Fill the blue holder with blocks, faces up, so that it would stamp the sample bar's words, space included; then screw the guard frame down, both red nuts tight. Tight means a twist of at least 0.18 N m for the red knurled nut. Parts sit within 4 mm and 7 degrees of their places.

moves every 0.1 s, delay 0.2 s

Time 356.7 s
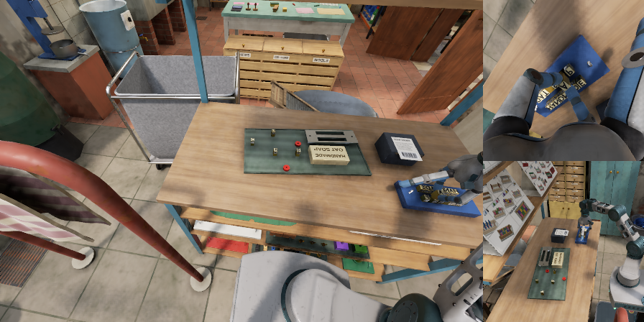C553 R659642328500600499516501599014t500484658i626500636m500517658r374500636e612567275

R500500500501500500500e502521497
Re502524497
hold
Re502525502
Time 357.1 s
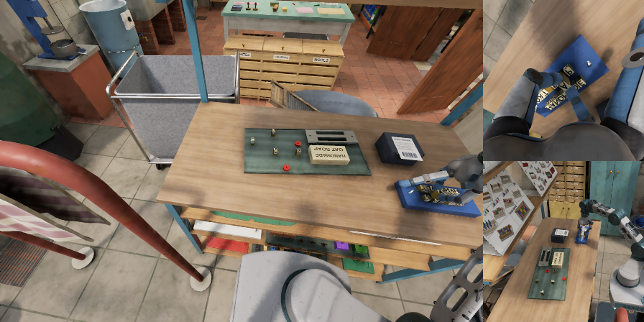C553 R659642328500600500516500599014t500484658i626500636m500517658r374500636e612576273

hold
hold
R502500499500499502500
R502500500500499506500
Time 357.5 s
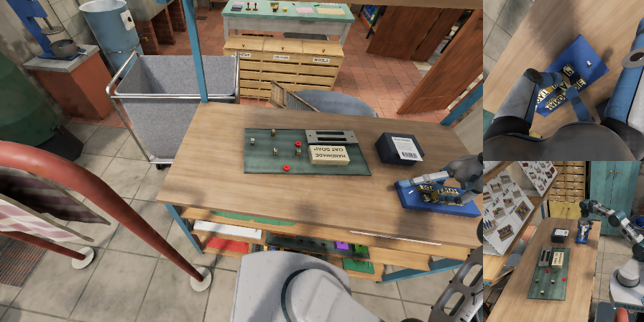C553 R659642328500600500516500599014t500484658i626500636m500517658r374500636e612579273

R502500499501499509500e521469505
R501500500502500512500e528480509
R500500500503500513500e533492517
R503502498503500514500e529494527
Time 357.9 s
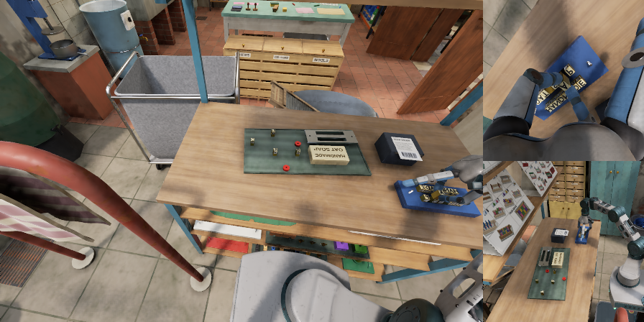C553 R660642328491600501514501599014t500484658i626500636m500517658r374500636e618574273

R502502499502500513500e514492539
R499501500501500512500e498496537
R497501500501500509500e496497525
R498502499e497501511
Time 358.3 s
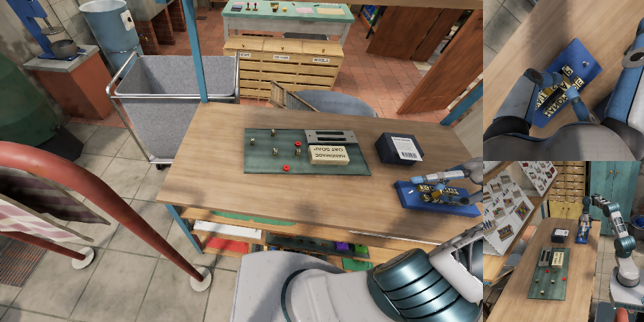C553 R661642327475597504515499599014t500484658i626500636m500517658r374500636e629571282

Re498503500
R502499498499500501500e497504497
Re498503496
Re498503497
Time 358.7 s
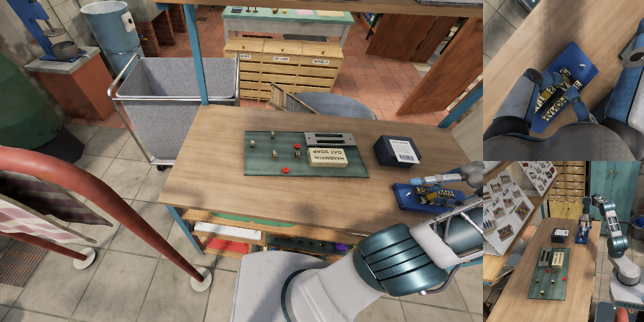C553 R660646327469595505515499599014t500484658i626500636m500517658r374500636e629573289

Re497503497
R500500500e496502498
Re496503498
Re497504498
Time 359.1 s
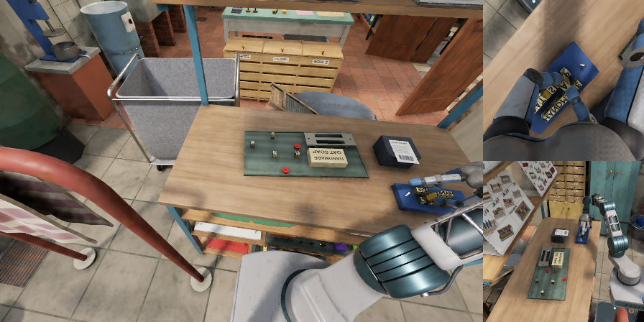C553 R660647327469595505514499599014t500484658i626500636m500517658r374500636e630573289

Re499502497
Re500502497
R500500500500500500500
R500501500
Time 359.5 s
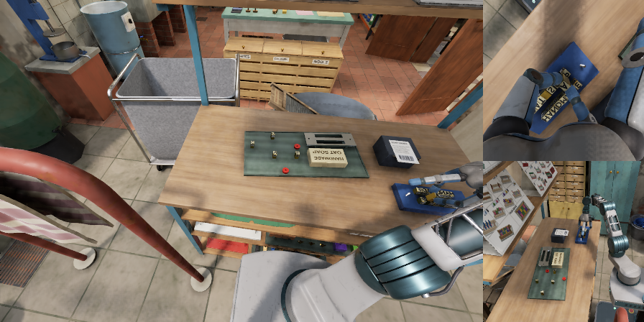C553 R660647327469595505514500599014t500484658i626500636m500517658r374500636e630573289

R500503500
R501504499e501501501
R502502499500500500500e497500504
R501501500e497498502
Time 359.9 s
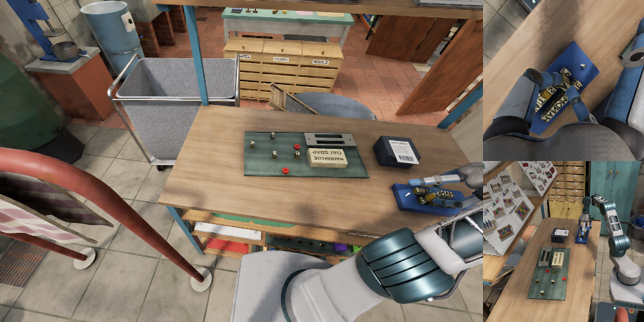C553 R661648327469595505514500599014t500484658i626500636m500517658r374500636e631574288

R502500499e499496497
Re500497495
hold
hold
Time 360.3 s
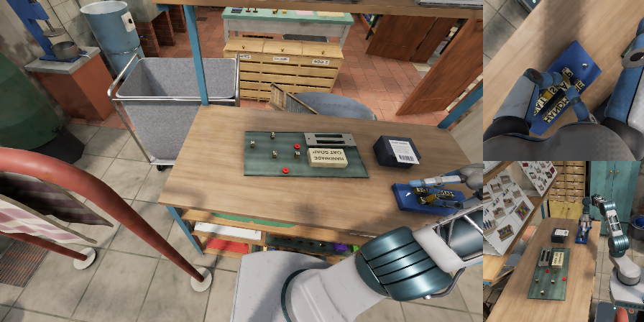C553 R661649327469595505514500599014t500484658i626500636m500517658r374500636e630573289

R500500500
hold
hold
hold
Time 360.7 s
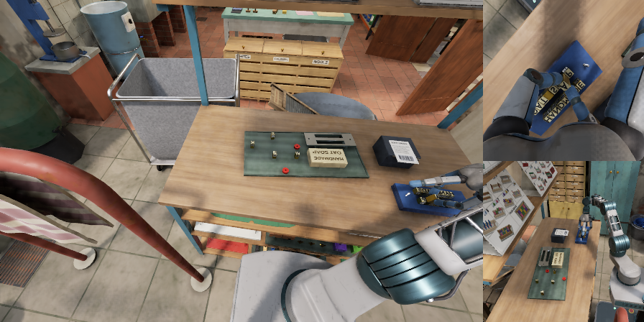C553 R661649327469595505514500599014t500484658i626500636m500517658r374500636e630573288

hold
R500500501
R500500502500500498500
R500500502500500496500
R499500499499500494500
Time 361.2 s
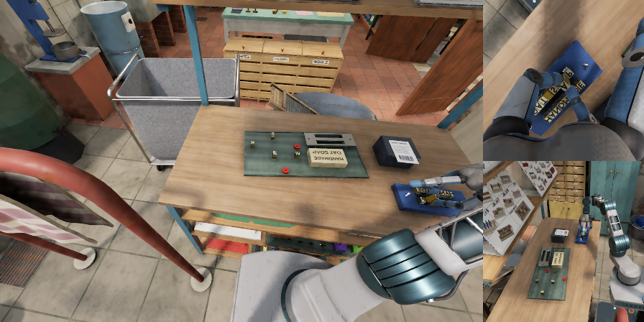C553 R661649327469595505514500599014t500484658i626500636m500517658r374500636e630573288

R498501500499500493500
R497502502499500492500
R497502500499500491500
R496502500499500491500
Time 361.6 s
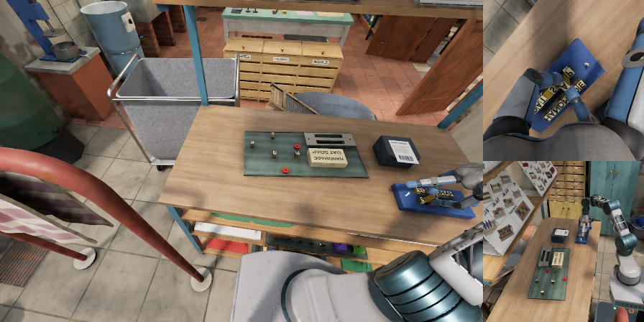C553 R661650327476597503514500599014t500484658i626500636m500517658r374500636e626569282

R496502501499500491500
R497503501499500492500
R497504501499500494500
R498502500499500496500
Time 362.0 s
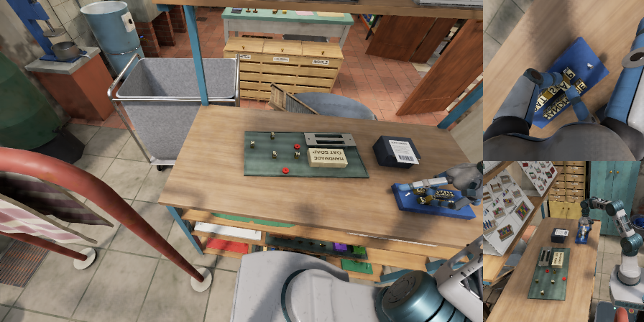C553 R660651328488599502514500599014t500484658i626500636m500517658r374500636e619567278

hold
hold
hold
hold
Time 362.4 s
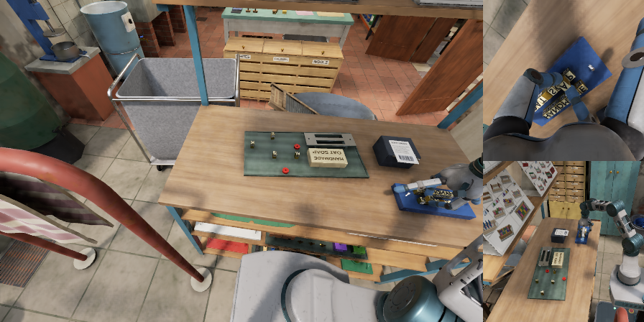C553 R660652327494600501514500599014t500484658i626500636m500517658r374500636e616565278

R500502500
R500504500
R500505500
R500504500
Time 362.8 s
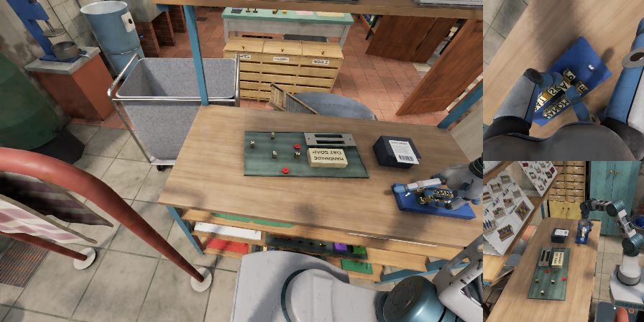C553 R660652328494600501514500599014t500484658i626500636m500517658r374500636e616565278

R500504500
R500504500
hold
hold
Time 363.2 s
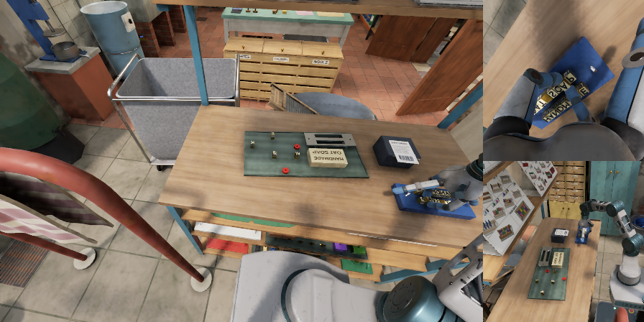C553 R660654328494600501514500599014t500484658i626500636m500517658r374500636e616566278

Rt500501499m500498499
Rt500500499m500499499
R500499500t500501500m500501500
R500494500t500498500m500502500
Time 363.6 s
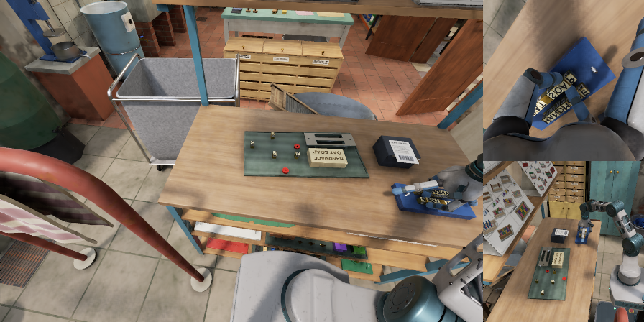C553 R660655327494600501514500599015t500483658i626500636m500517658r374500636e616566278

R500488500t500496500m500504500
R499481500t500494499i499500501m500505499r501500501
R499477500t500497499m500503499
R500476500500500497500i498500502r502500502
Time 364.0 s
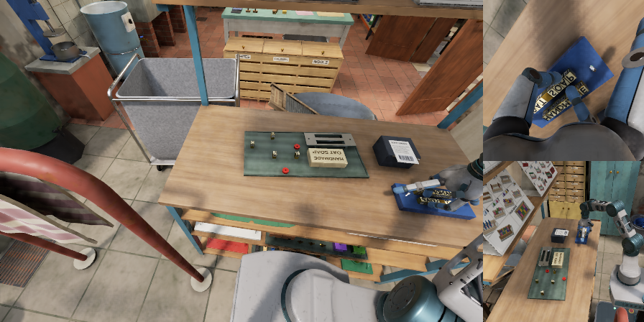C553 R660652327494600501514500599019t500481658i626500636m500519658r374500636e616565278

R499478500499500494500
R498486500
hold
Rm500499500
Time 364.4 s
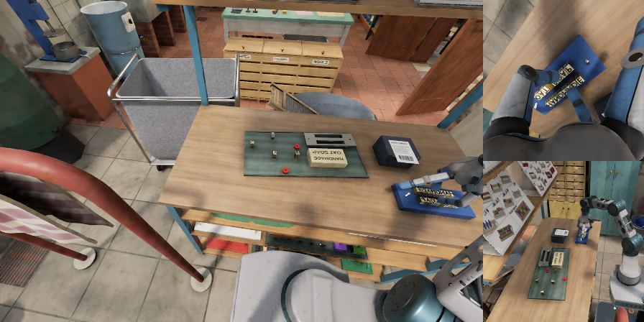C553 R660643327499600501514499599025t500478657i625500637m500522657r375500637e612562276

hold
R499499502500500499500
R493500510500499499500
R484500520500497500500
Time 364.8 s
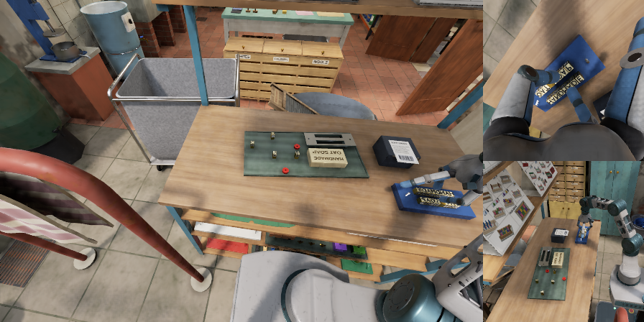C553 R659641327500600500514500599025t500478657i624500638m500522657r376500638e611561276

R473500533500493500500
R464500544500489500500
R460500550500485500500
R459500552500483500500
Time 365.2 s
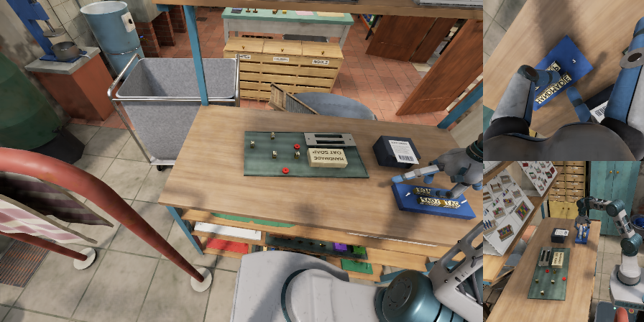C553 R653641336500600500509500600024t500478657i624500638m500521657r376500638e609561281

R458500552500481500500e488510534
R457500552500480500500
R458501551500479500500
R458501552500479500500
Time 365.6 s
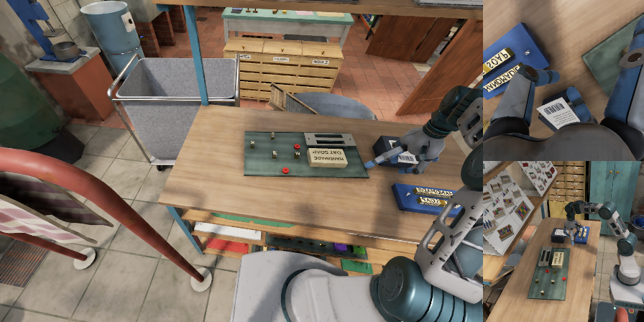C553 R636641358500600500485500599024t500478657i624500638m500521657r376500638e603563294

R458500552500480500500
R459500551501480500500
R459500551501482500500
R461501549501484500500
